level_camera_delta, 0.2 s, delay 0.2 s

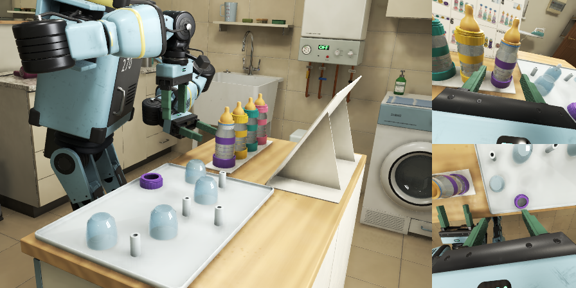R -95 228 966, 0 100 1, -36 0 -93, 75. L -15 328 1114, 84 17 -51, -52 1 -85, 74. Base. Camera 416, 1 31 95, 100 -5 0

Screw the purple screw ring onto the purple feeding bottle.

R455568453499468500500 L500500500500500500500 B500500500
